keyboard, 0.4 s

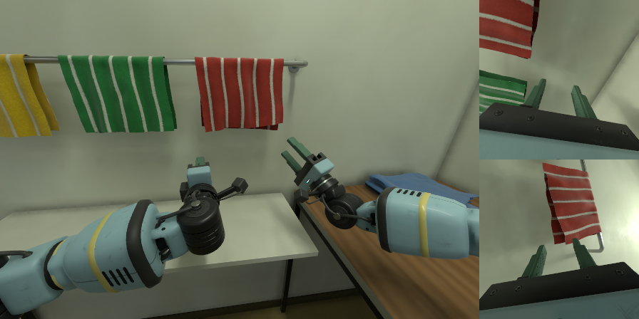R 142 172 510, -51 -50 70, 8 -84 -54, 51. L -102 217 457, -18 -2 98, 6 100 3, 51. Base. Head 0 22. Camera 416, 0 37 93, 100 0 0

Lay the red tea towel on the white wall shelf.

R> a7 w6 i4 e2 j1 x3 L> d8 r5 w11 i10 e1
